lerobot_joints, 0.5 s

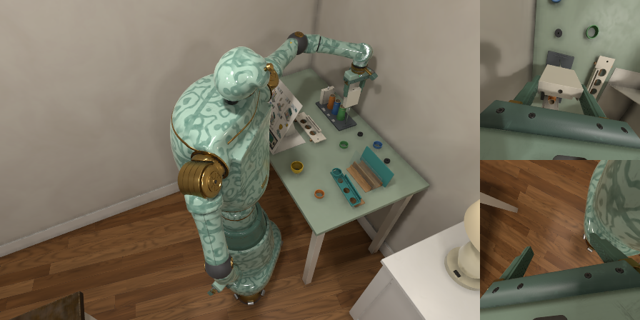R joints 23 26 -120 51 -121 33 -121, 22 -298 509, -41 -5 -91, 20 97 -15, 110. L joints 57 87 -63 74 120 -94 -31, 360 647 984, 0 0 -100, -72 -70 0, 72. Torso joints 381. Base. Camera 414 -644 1956, -31 56 -77, 91 40 -8
{"right_j1.pos": 22.6, "right_j2.pos": 26.3, "right_j3.pos": -119.7, "right_j4.pos": 51.3, "right_j5.pos": -121.2, "right_j6.pos": 32.5, "right_j7.pos": -121.0, "right_grip.pos": 100, "left_j1.pos": 57.3, "left_j2.pos": 87.4, "left_j3.pos": -63.2, "left_j4.pos": 74.2, "left_j5.pos": 119.9, "left_j6.pos": -94.3, "left_j7.pos": -31.0, "left_grip.pos": 65, "t1.pos": 381.0, "forward.pos": 0.0, "left.pos": 0.0, "turn_left.pos": 0.0}

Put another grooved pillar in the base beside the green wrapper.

{"right_j1.pos": 22.5, "right_j2.pos": 26.3, "right_j3.pos": -119.7, "right_j4.pos": 51.2, "right_j5.pos": -121.1, "right_j6.pos": 32.5, "right_j7.pos": -121.0, "right_grip.pos": 100, "left_j1.pos": 55.4, "left_j2.pos": 86.1, "left_j3.pos": -64.2, "left_j4.pos": 73.4, "left_j5.pos": 118.4, "left_j6.pos": -90.4, "left_j7.pos": -32.4, "left_grip.pos": 56, "t1.pos": 381.0, "forward.pos": -0.1, "left.pos": 0.2, "turn_left.pos": 0.0}
